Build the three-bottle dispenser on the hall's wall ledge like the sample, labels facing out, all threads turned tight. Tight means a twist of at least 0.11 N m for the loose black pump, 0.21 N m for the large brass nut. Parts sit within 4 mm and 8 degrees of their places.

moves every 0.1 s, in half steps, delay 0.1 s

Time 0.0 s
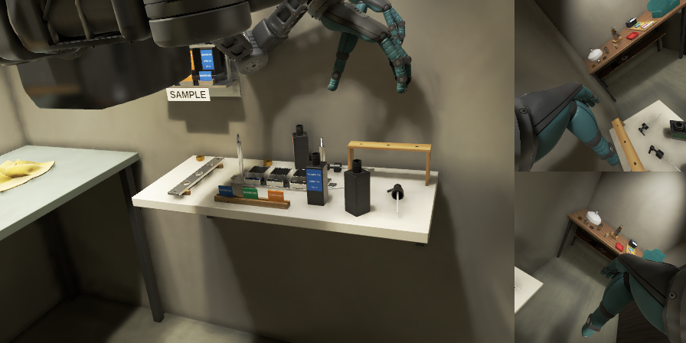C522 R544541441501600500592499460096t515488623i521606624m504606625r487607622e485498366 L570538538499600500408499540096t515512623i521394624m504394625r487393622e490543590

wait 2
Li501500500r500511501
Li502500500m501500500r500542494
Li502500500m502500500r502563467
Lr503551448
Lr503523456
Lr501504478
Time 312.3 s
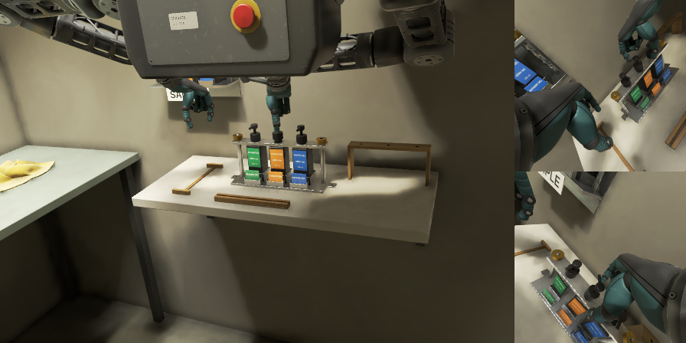C522 R505589556500600500508500600037t515511624i515582626m506544574r490541566e587532491 L451584561500600500431500428037t515489624i515417625m506457574r490460566e362490511

R467498480
R477500467
R489500461
R507500462
R518500466
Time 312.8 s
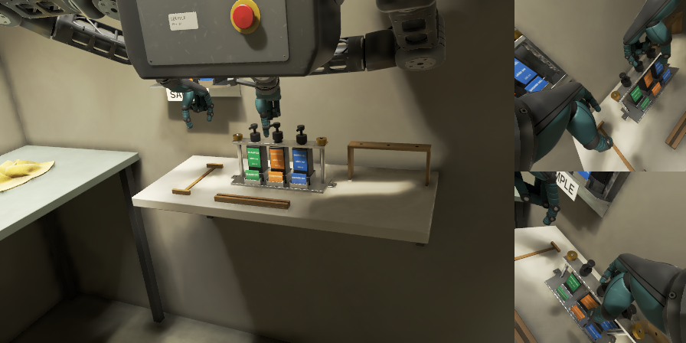C522 R499589548500600500508500600037t515511624i515582626m506544574r490541566e583534492 L451584561500600500431500428037t515489624i515417625m506457574r490460566e362490511

R520500476
R517502488e518494492
R515500495e514492496
R516500497e514494496
R517500499
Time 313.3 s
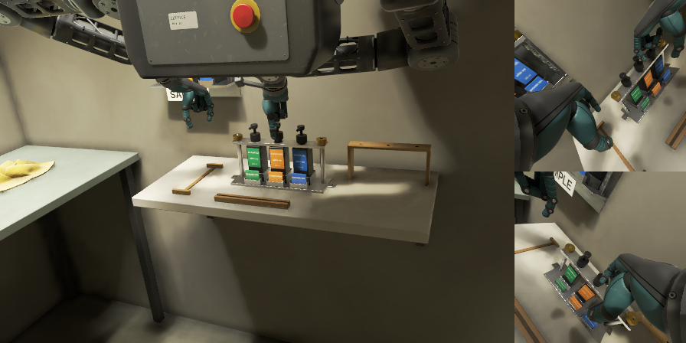C522 R503589544500600500508500600037t515511624i515582626m506544574r490541566e588534489 L451584561500600500431500428037t515489624i515417625m506457574r490460566e362490511

R514498502
R502488504
R492478501
R500472504
R516472511
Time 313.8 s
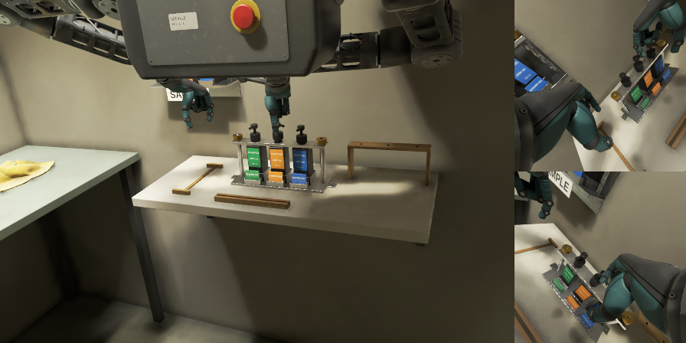C522 R505586544500600500508500600037t515511624i515582626m506544574r490541566e590533489 L451584561500600500431500428037t515489624i515417625m506457574r490460566e362490511

R527482521
R526498530
R519520529
R507534516e497504499
R495530489
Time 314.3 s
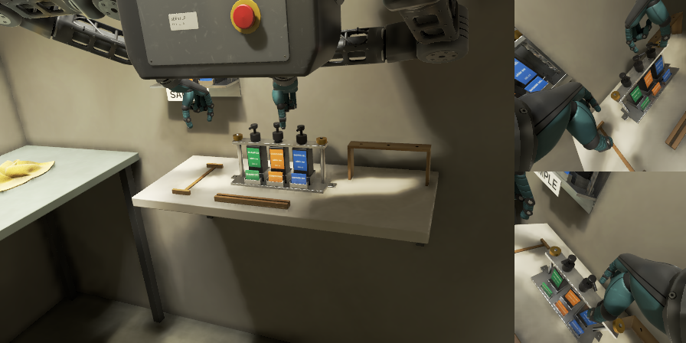C522 R510585550500600500508500600037t515511624i515582626m506544574r490541566e593531488 L451584561500600500431500428037t515489624i515417625m506457574r490460566e362490511

R488518468
R478510466
R467504475
R460500494
R459500507
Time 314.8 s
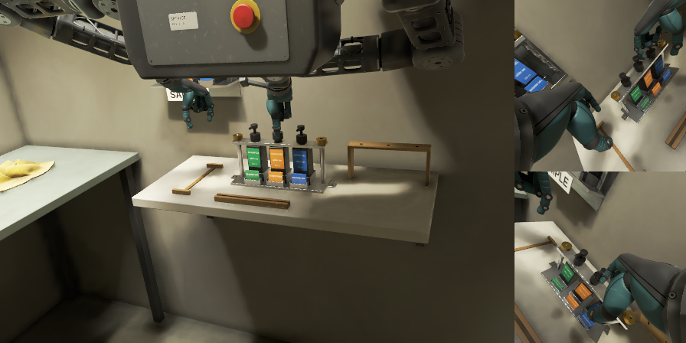C522 R506589545500600500508500600037t515511624i515582626m506544574r490541566e590534488 L451584561500600500431500428037t515489624i515417625m506457574r490460566e362490511

R467500523
R476500535e471494519
R494502540e483488516
R509502540
R523502533i500502500
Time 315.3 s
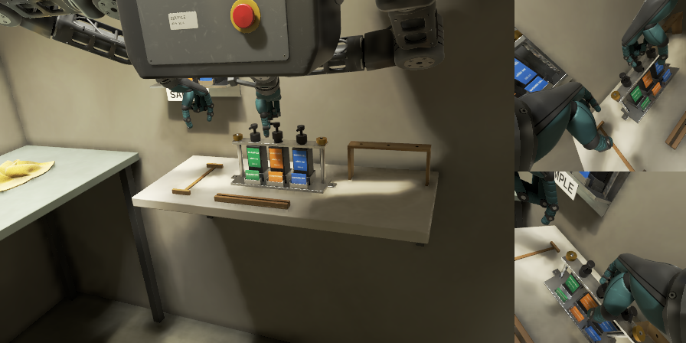C522 R499589552500600500508500600037t515511624i515581626m506544574r490541566e582534493 L451584561500600500431500428037t515489624i515417625m506457574r490460566e362490511

R535500524
R541500508
R541500493
R534500478
R525500467
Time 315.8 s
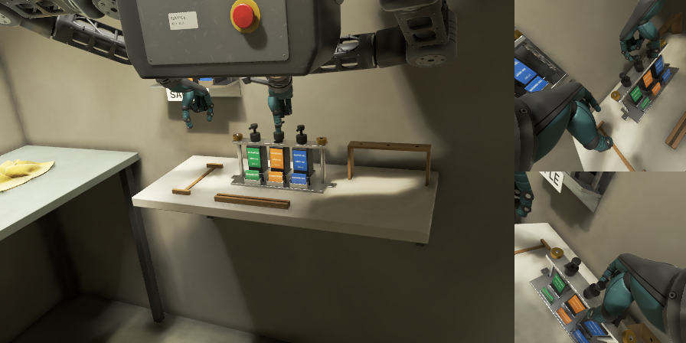C522 R508589554500600500508500600037t515511624i516583626m506544574r490541566e588532490 L451584561500600500431500428037t515489624i515417625m506457574r490460566e362490511

R508500459e519500487
R492500458i499499499e507502495
R477500467e492506501
R465502476i500496500
R459502492
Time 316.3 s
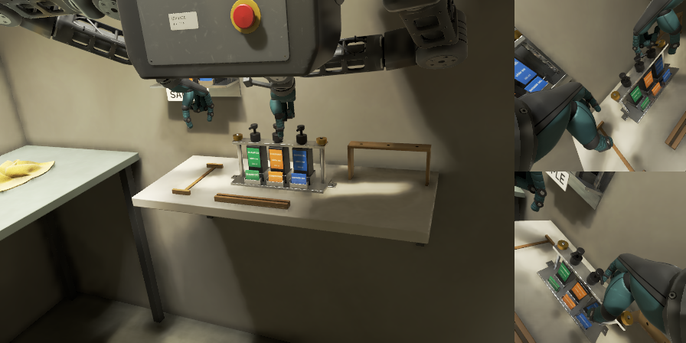C522 R507590545500600500509500600039t515511624i514586625m506544574r490541566e592533487 L451584561500600500431500428037t515489624i515417625m506457574r490460566e362490511

R457502506i501496500
R462500523i501498500
R473500534
R494500540
R509502540i501502501e496488511
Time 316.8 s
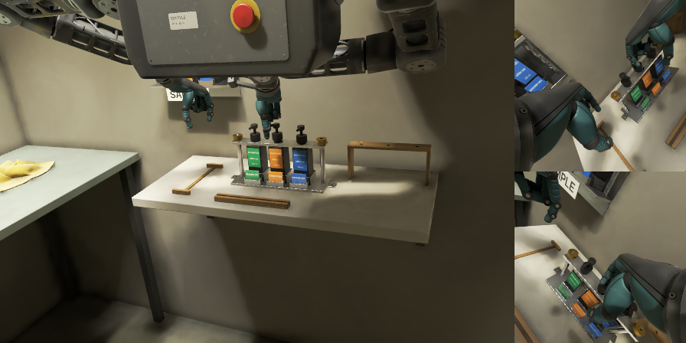C522 R498590549500600500508500600036t515511624i514580625m506544574r490541566e583535491 L451584561500600500431500428037t515489624i515417625m506457574r490460566e362490511

R524502535
R533500525i501503500
R541500508i500503500
R541500493
R534502478i499502500
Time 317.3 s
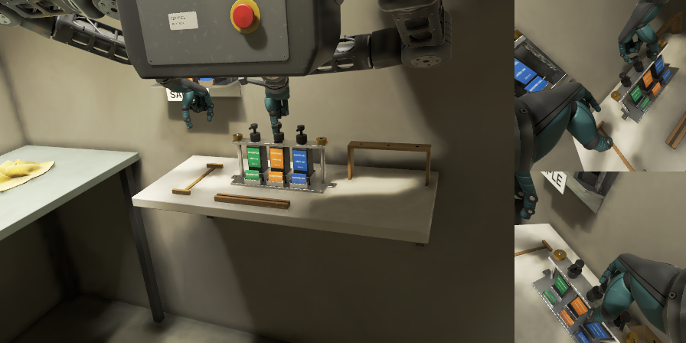C522 R506590555500600500508500600037t515511624i516582626m506544574r490541566e586533491 L451584561500600500431500428037t515489624i515417625m506457574r490460566e362490511

R525502467
R508500459
R495500459e508502492
R484500468i499497500e496502502
R480500478
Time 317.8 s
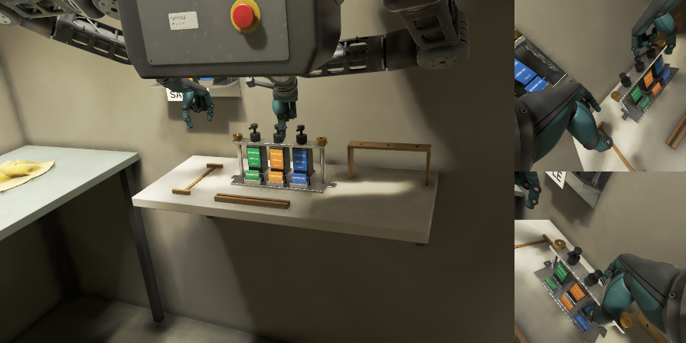C522 R509590547500600500509500600039t515511624i515586625m506544574r490541566e592533487 L451584561500600500431500428037t515489624i515417625m506457574r490460566e362490511

R484500489i500496500
Ri501496500
Ri501496500
R499500498i501496500
hold
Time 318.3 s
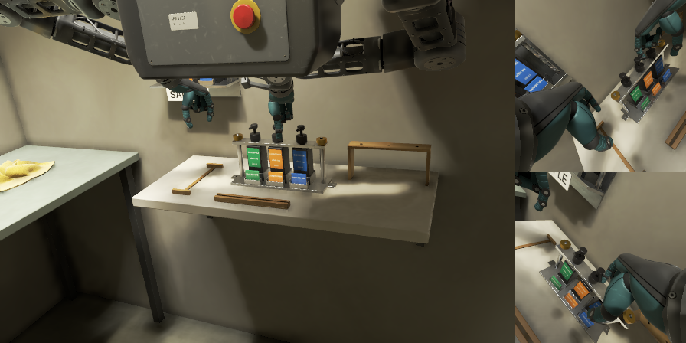C522 R507590545500600500509500600038t515511624i514583625m506544574r490541566e591534487 L451584561500600500431500428037t515489624i515417625m506457574r490460566e362490511

R495500498i501497500
R492502497
R489502496
R489500496
R488500499500500500500
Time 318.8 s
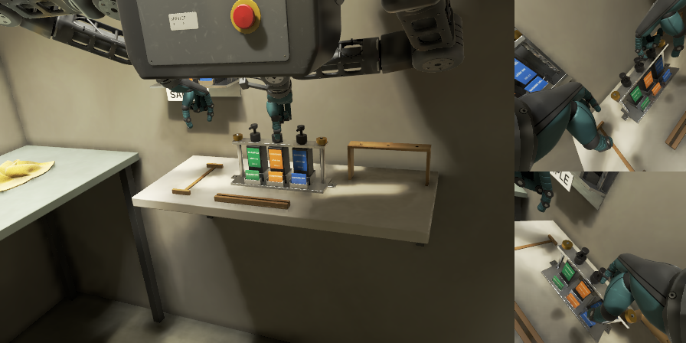C522 R505590544500600500509500600037t515511624i515582625m506544574r490541566e590535488 L451584561500600500431500428037t515489624i515417625m506457574r490460566e362490511

R487500499
R487500499i502498500
R487500499
R486500502
R482500504i503498500
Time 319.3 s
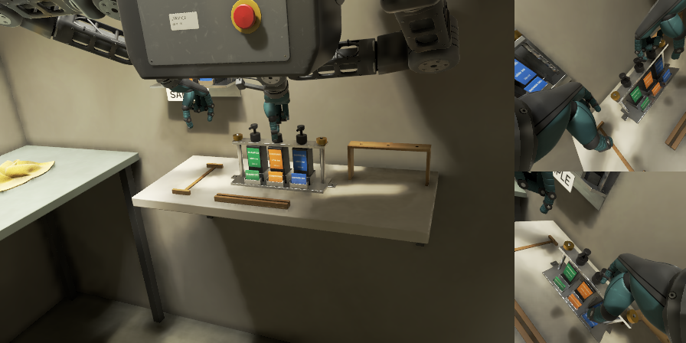C522 R504591544500600500510500600037t515511624i514582625m506544574r490541566e588535488 L452584561500600500431500428037t515489624i515417625m506457574r490460566e362490511

R482498504i504499501
R480498504
R480500504
R499500498500500500500i505501501
R501500497
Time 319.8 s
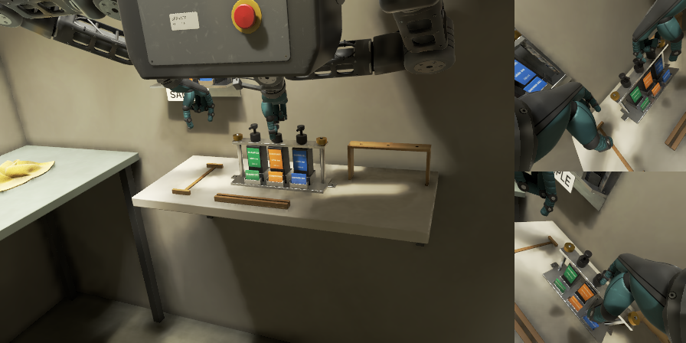C522 R503590545501600500511500599036t515511624i513580625m506544574r490541566e586536489 L452584561500600500431500428037t515489624i515417625m506457574r490460566e362490511

Ri505502500
Ri503502500
hold
hold
R498482501i502503500
R505464498
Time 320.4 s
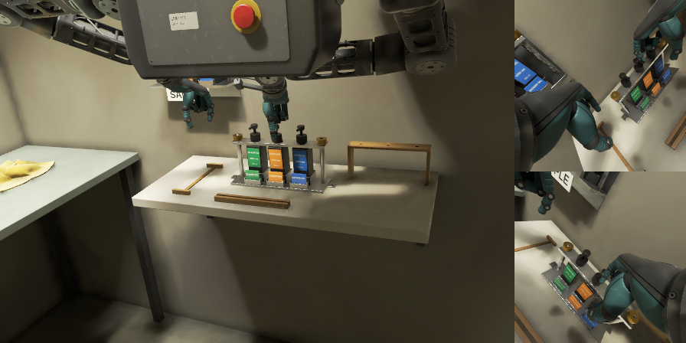C522 R503590545501600500512500599036t515511624i516581626m506544574r490541566e587536489 L451584561500600500431500428037t515489624i515417625m506457574r490460566e362490511

R524448494i501503500
R546446486500498500500i498500500e549470487
R569466472500498500500i497499500e569472468
R583490461500496500500e581480445
R591508453e582484429
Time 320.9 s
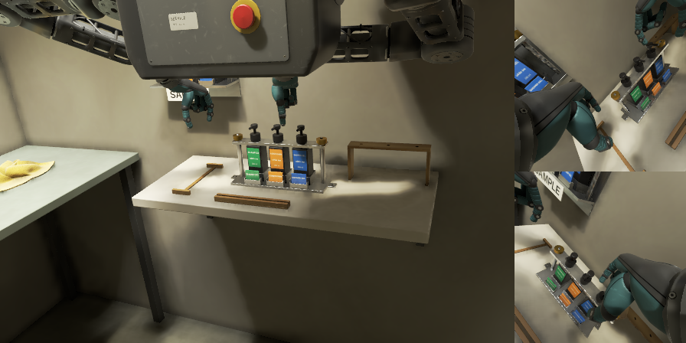C522 R512579541500600500510500600038t515511624i516583626m506544574r490541566e597530485 L451584561500600500431500428037t515489624i515417625m506457574r490460566e362490511

R591512453498498501500e579480422
R589512454498498501500e574476415
R589512454500496500500e567474409
R585512456500496500500e560470408
R578512459e549470413
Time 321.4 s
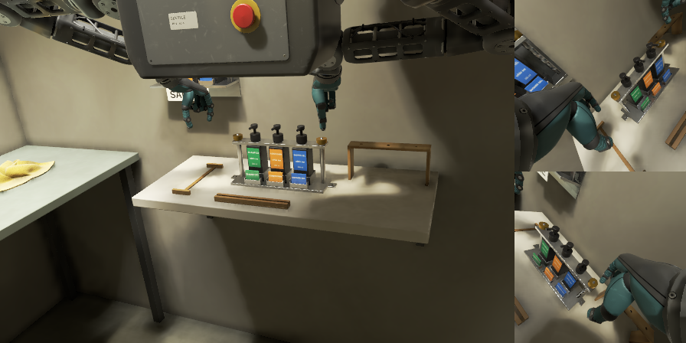C522 R537582529500600500507500600037t515511624i515583626m506544574r490541566e618525464 L451584561500600500431500428037t515489624i515417625m506457574r490460566e362490511

R559508470
R539506480498498501500
R520502491
R507500497
hold
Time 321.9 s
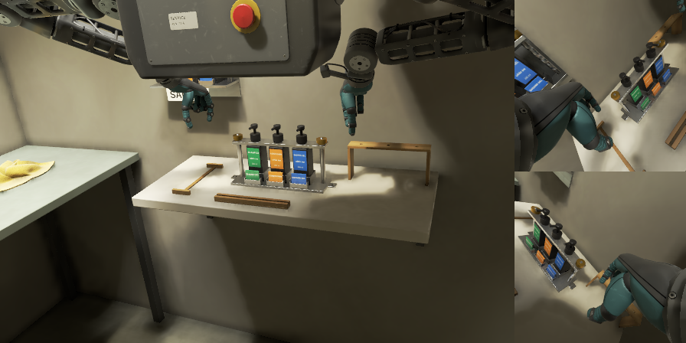C522 R551584522499600500505500600037t515511624i515583626m506544574r490541566e626519448 L451584561500600500431500428037t515489624i515417625m506457574r490460566e362490511

hold
hold
hold
hold
hold
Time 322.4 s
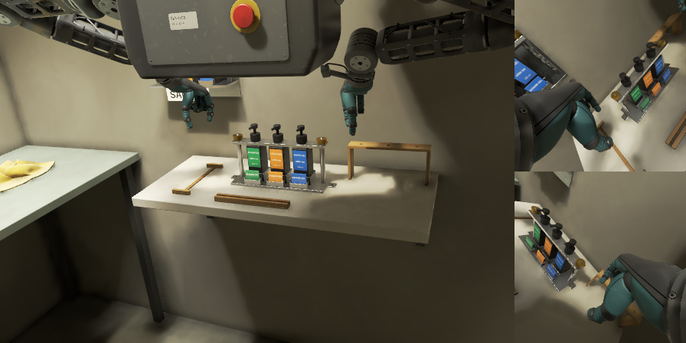C522 R551584522499600500505500600037t515511624i515583626m506544574r490541566e626519448 L451584561500600500431500428037t515489624i515417625m506457574r490460566e362490511

hold
hold
hold
hold
hold
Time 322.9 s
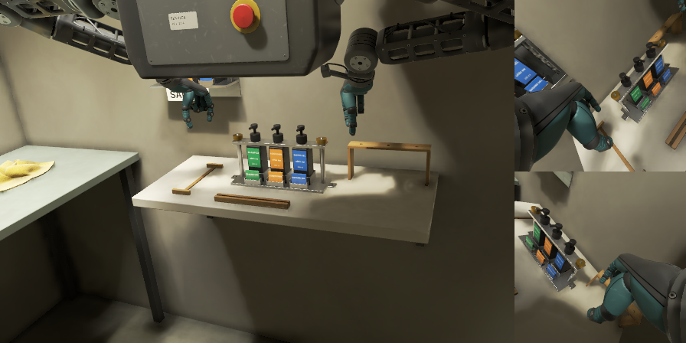C522 R551584522499600500505500600037t515511624i515583626m506544574r490541566e626519448 L451584561500600500431500428037t515489624i515417625m506457574r490460566e362490511

done
